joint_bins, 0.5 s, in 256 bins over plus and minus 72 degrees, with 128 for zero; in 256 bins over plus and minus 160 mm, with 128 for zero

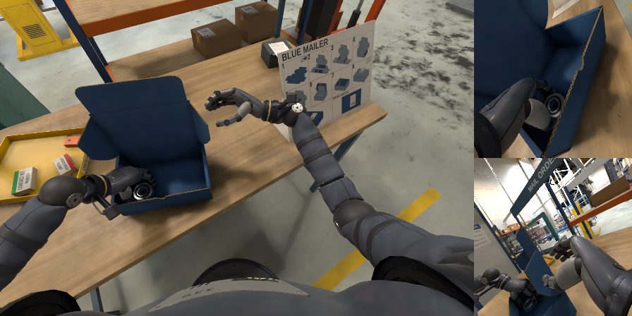R joints 27 13 -20 82 107 -60 -11, 534 18 1017, -38 91 -19, 83 42 36, 45, tips 15 17 124, 21 77 125, 4 77 125, -12 77 121, -27 80 109. L joints -12 52 -9 125 48 -57 -1, 398 262 840, 0 0 -100, -84 55 0, 56, tips 17 -15 126, 22 -87 126, 4 -85 127, -10 -40 67, -22 -39 59. Torso joints 730. Base. Head -5 57. Camera 120 -6 1428, 54 -5 -84, -9 -100 0

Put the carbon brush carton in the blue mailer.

128 128 128 128 128 128 128 119 128 128 128 128 128 128 128 128 128 128 128 128 128 128 128 128 128 128 128 128 128 128 173 127 131 127 129 129 128 130 129 127 128 128 128 128 128 128 128 128 128 128 128 128
